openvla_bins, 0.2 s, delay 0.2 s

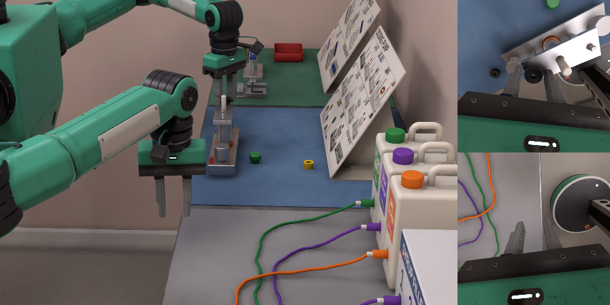R -93 96 1294, 1 91 41, -100 3 -4, 31. L -10 -133 1874, 1 92 39, -64 31 -70, 37. Base. Camera 760, 0 -92 -40

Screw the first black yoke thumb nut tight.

128 128 128 128 128 128 71 128 128 128 127 50 95 97 128 128 128
